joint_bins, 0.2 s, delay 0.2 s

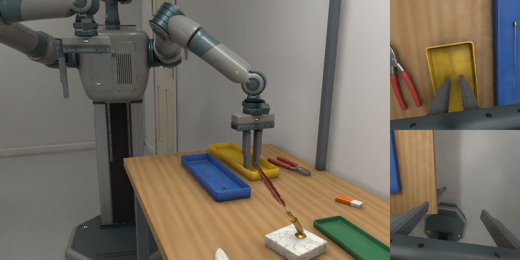R joints 106 22 -89 99 -74 94 -102, 572 -49 251, 0 0 -100, 0 -100 0, 128. L joints 107 -9 131 86 66 55 -52, 644 439 22, 0 0 -100, 19 -98 0, 22. Torso joints 646. Camera 1637 79 383, -96 17 -23, 18 98 0

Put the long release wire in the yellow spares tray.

128 128 128 128 128 128 128 255 141 124 122 133 121 139 129 44 128
